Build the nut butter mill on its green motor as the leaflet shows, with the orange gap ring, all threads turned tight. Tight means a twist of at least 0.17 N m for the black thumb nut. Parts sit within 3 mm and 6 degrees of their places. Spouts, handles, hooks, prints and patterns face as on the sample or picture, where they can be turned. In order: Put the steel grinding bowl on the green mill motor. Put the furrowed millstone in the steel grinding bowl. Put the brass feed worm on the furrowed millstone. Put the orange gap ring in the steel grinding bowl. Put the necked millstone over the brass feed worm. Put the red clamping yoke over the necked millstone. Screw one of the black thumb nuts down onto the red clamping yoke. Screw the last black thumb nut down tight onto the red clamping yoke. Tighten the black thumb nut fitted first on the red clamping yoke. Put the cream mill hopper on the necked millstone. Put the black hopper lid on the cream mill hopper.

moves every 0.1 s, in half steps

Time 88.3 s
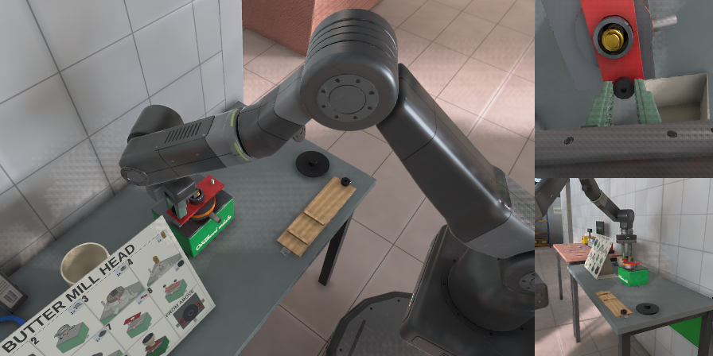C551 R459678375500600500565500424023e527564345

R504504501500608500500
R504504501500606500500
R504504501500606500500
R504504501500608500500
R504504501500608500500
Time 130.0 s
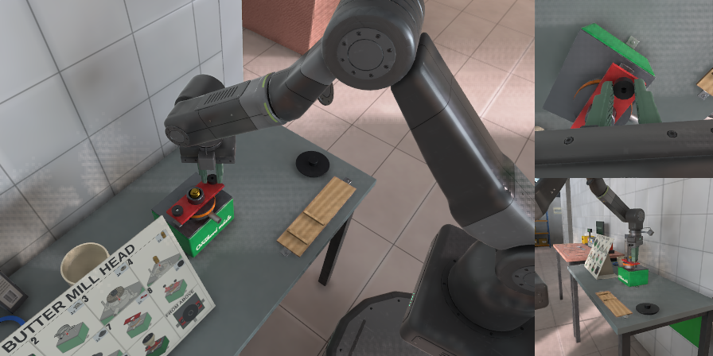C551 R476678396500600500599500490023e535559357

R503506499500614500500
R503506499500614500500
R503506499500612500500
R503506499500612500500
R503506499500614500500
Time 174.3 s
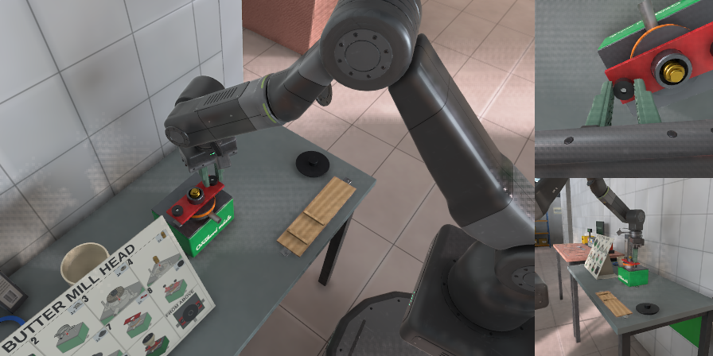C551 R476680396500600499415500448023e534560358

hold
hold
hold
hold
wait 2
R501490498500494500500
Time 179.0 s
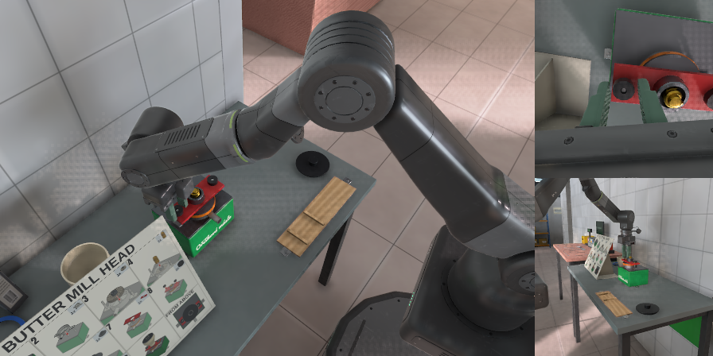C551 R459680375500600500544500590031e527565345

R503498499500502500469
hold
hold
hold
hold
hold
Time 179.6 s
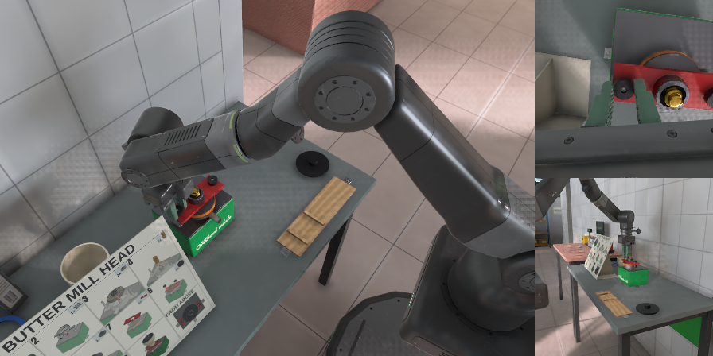C551 R459680375500600500545500589023e527565345

R502498501499532502500
R502498501499564502500
R502498501500578500500
R502498501500578500500
R502498501500578500500
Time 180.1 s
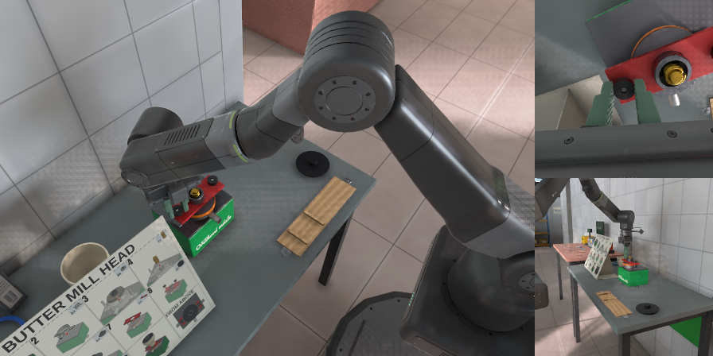C551 R459680375500600500587500550023e527565345

R502498501500578500500
R502498501502578501500
R502498501502580501500
R502498501502580501500
R502498501502576501500
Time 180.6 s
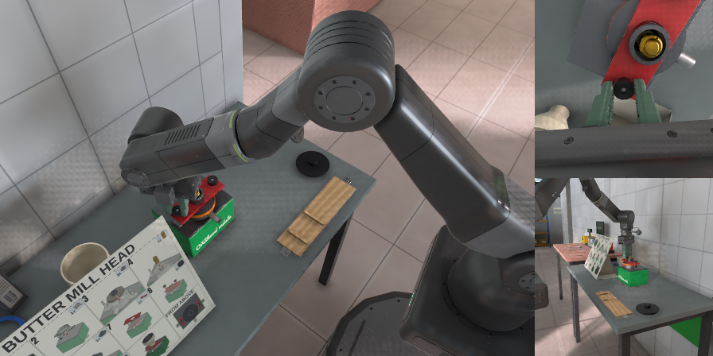C551 R459680375500600500598500481023e527565345

R502498501502558501500
R502498501502538501500
R502498501502528501500
R502498501502526501500
R502498501502526501500
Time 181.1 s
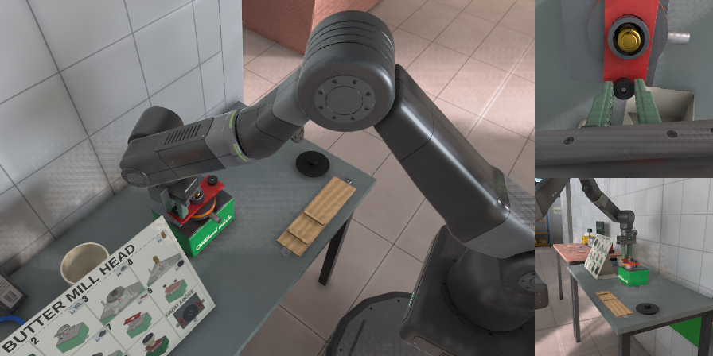C551 R459680375500600499587500450023e527565345

R502498501502526501500
R502498501502526501500
R502498501502528501500
R502498501502528501500
R502498501502526501500
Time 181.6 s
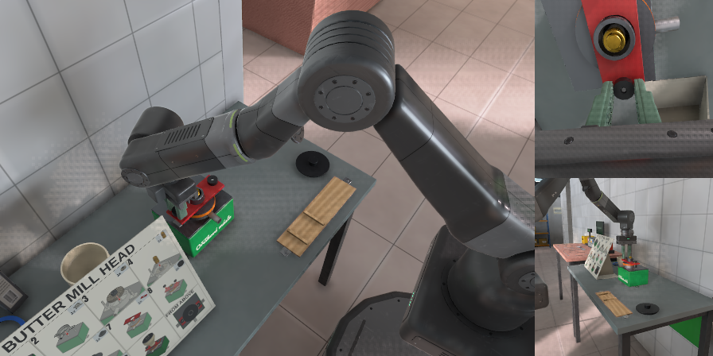C551 R459680375500600499572500431023e527565345

R502498501500490500500
hold
hold
R502498501500500500500
hold
R502498501500508500500
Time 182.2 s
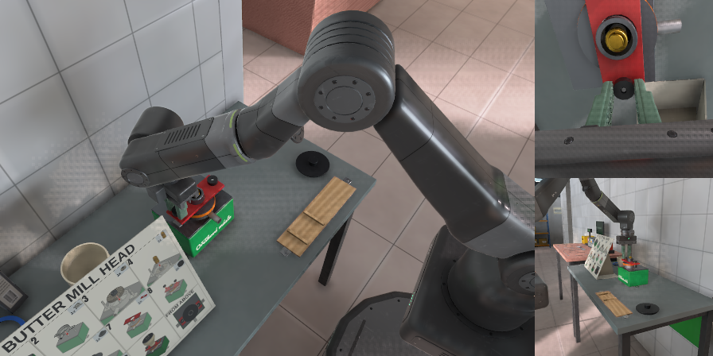C551 R459680375500600499576500435023e527565345

R502498501500524500500
R502498501500538500500
R502498501500544500500
R502498501500538500500
R502498501500520500500
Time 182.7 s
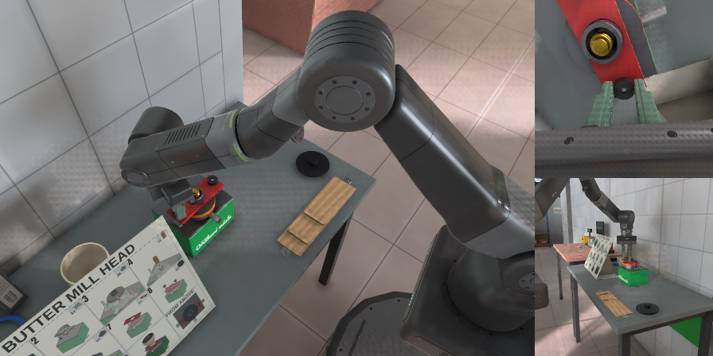C551 R459680375500600499554500416023e527565345

hold
hold
R502498501500500500510
R502498501500500500508
hold
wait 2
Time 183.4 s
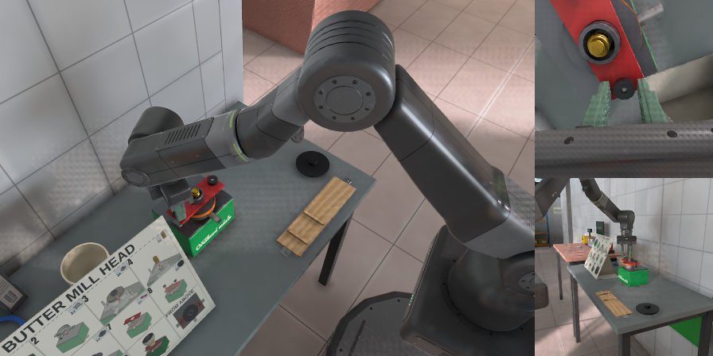C551 R459680375500600499552500415031e527565345

hold
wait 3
R502498501502500501500
hold
R503498499
hold
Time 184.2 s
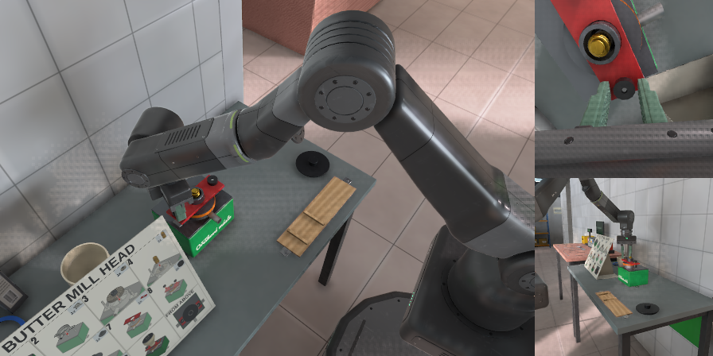C551 R459680375500600500552500415031e527564345

R502498501500500500469
R502498501
hold
hold
hold
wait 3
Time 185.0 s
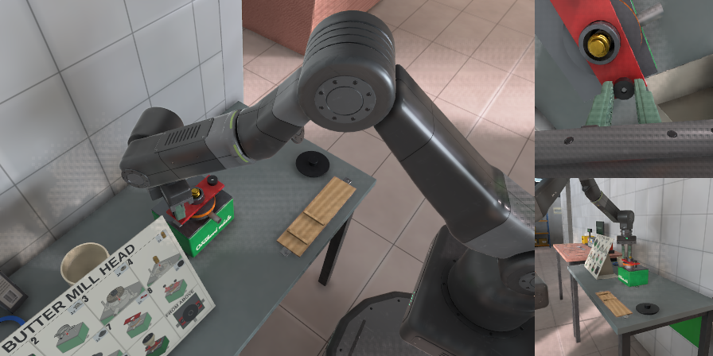C551 R459680375500600500552500415023e527564345

R502498501500532500500
R502498501500562500500
R502498501500576500500
R502498501500578500500
R502498501500578500500
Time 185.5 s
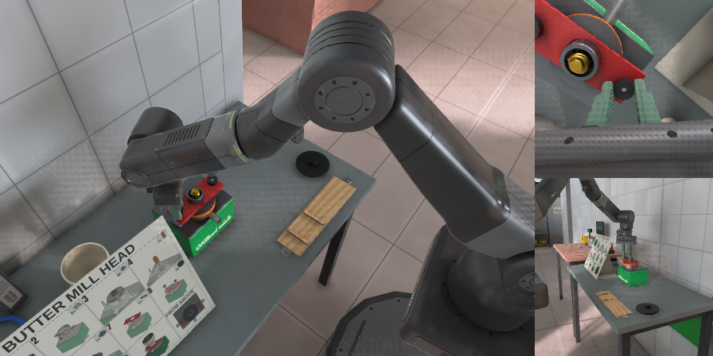C551 R459680375500600500499500400023e527565345

R502498501500578500500
R502498501500576500500
R502498501500574500500
R502498501502558501500
R502498501502538501500
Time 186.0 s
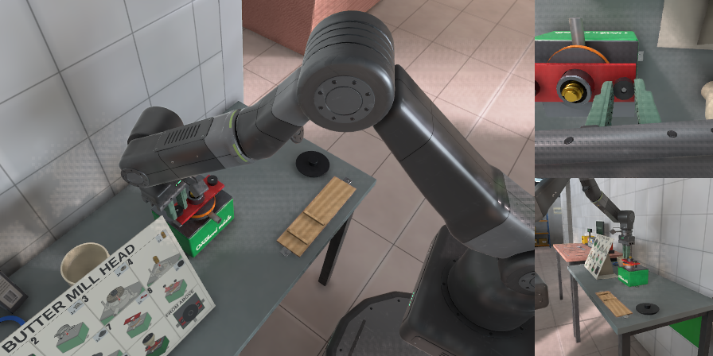C551 R459680375500600500443500418023e527565345

R502498501502528501500
R502498501502528501500
R502498501500528500500
R502498501500528500500
R502498501500526500500
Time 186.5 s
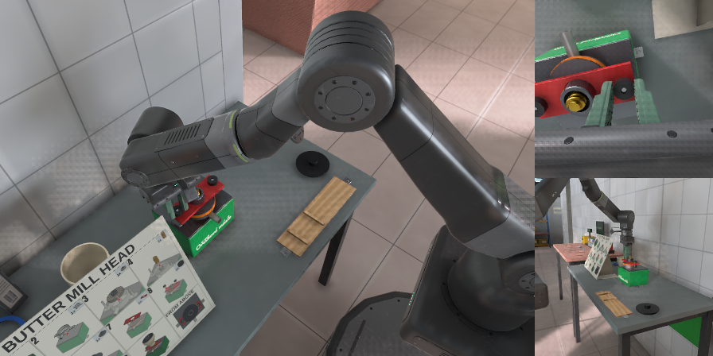C551 R459680375500600500426500433023e527565345

R502498501502528501500
R502498501502528501500
R502498501500528500500
R502498501500528500500
R502498501500496500500
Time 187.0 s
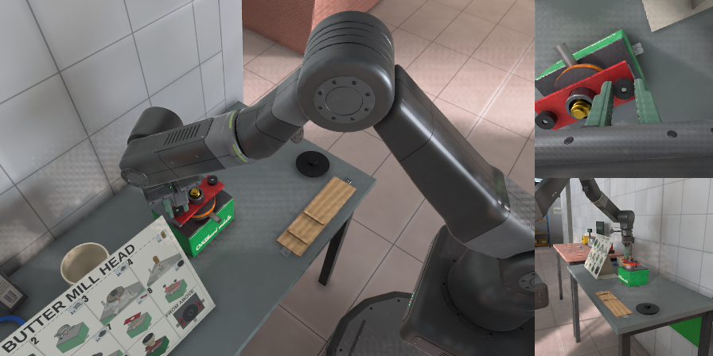C551 R459680375500600500415500448023e527565345

hold
hold
hold
hold
R502498501500516500500
R502498501500534500500
